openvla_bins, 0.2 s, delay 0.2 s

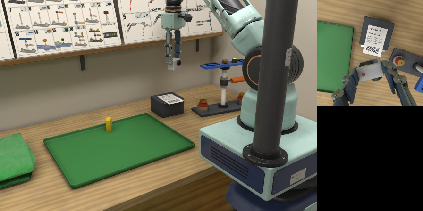R 61 -200 1314, 2 93 37, 56 -31 77, 51. Base. Camera 568, -2 -93 -36

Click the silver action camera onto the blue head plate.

159 114 134 129 155 139 77 128 128 128
